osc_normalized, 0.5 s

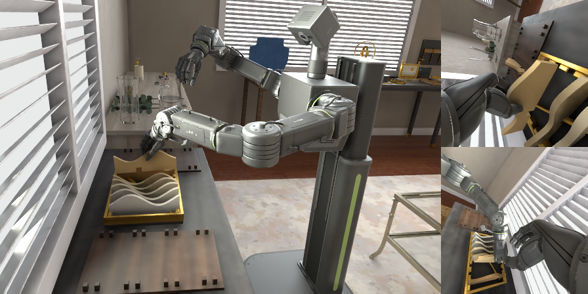R 499 -55 1123, 16 23 -96, 55 79 28, 26, tips 13 20 104, 18 59 105, 3 59 105, -11 59 102, -23 60 92. L 638 37 888, 50 -4 -87, 7 100 0, 7, tips 12 -30 105, 17 -50 105, 3 -50 106, -11 -43 102, -23 -45 92. Base. Camera 619 1086 1331, -19 -91 -36, -98 18 6

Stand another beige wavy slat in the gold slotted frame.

[0.000, 0.000, 0.000, 0.000, 0.000, 0.000, 0.35, 0.000, 0.000, 0.000, 0.000, 0.000, 0.000, 0.000, 0.000, 0.000, 0.000, 0.000, 0.000, 0.000, 0.000, 0.000, 0.000, 0.009, -0.212, -0.011, -0.014, 0.006, 1.00, 0.000, 0.000, 0.000, 0.000, 0.000, 0.000, 0.000, 0.000, 0.000, 0.000, 0.000, 0.000, 0.000, 0.000, 0.000, 0.000, 0.000, 0.000]
